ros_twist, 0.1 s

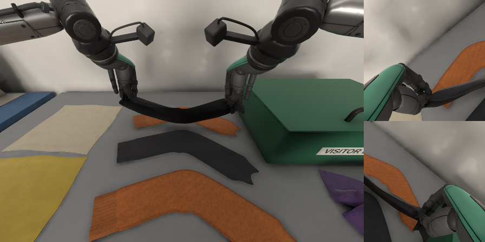R 580 -134 132, 0 1 -100, 100 1 0, 0, tips 14 46 121, 17 60 125, 4 56 125, -13 52 122, -28 54 109. L 629 153 128, 1 1 -100, -100 -1 -1, 0, tips 12 -47 121, 22 -53 125, 3 -57 126, -13 -48 122, -27 -50 109. Base. Head 0 17. Camera 250 0 322, 79 0 -61, 0 -100 0

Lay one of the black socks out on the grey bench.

right_twist: {linear: {x: -0.046, y: 0.001, z: -0.011}, angular: {x: 0.00, y: 0.00, z: 0.00}}
right_gripper: {position: 0.000}
right_thumb: {thumb_x: 0.000, thumb_y: 0.000, thumb_z: 0.000}
right_index: {index_x: 0.000, index_y: 0.000, index_z: 0.000}
right_middle: {middle_x: 0.000, middle_y: 0.000, middle_z: 0.000}
right_ring: {ring_x: 0.000, ring_y: 0.000, ring_z: 0.000}
right_little: {little_x: 0.000, little_y: 0.000, little_z: 0.000}
left_twist: {linear: {x: -0.048, y: 0.001, z: -0.011}, angular: {x: 0.00, y: 0.00, z: 0.00}}
left_gripper: {position: 0.000}
left_thumb: {thumb_x: 0.000, thumb_y: 0.000, thumb_z: 0.000}
left_index: {index_x: 0.000, index_y: 0.000, index_z: 0.000}
left_middle: {middle_x: 0.000, middle_y: 0.000, middle_z: 0.000}
left_ring: {ring_x: 0.000, ring_y: 0.000, ring_z: 0.000}
left_little: {little_x: 0.000, little_y: 0.000, little_z: 0.000}
cmd_vel: {linear: {x: 0.000, y: 0.000}, angular: {z: 0.00}}
head: {pan: 0.00, tilt: 0.00}
